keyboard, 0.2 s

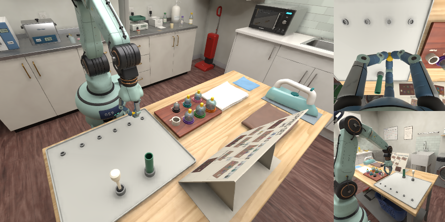R -128 456 515, -1 100 0, 99 1 12, 9, tips 0 -12 145, 11 6 145, -12 6 145. Base. Camera 588, 2 65 76, 100 -4 0

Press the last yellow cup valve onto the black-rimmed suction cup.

> d36 w29
